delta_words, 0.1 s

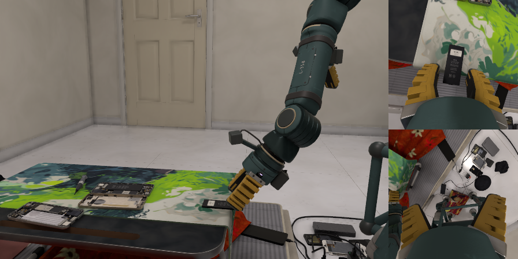R 337 86 904, 0 100 0, 82 0 57, 87. L 90 290 664, -59 80 10, 15 -2 99, 50. Camera 671, 0 22 98, 100 0 0

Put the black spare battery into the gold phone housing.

R right 0 L down 1 tipnear 1 cw 2 tipleft 1 close 1
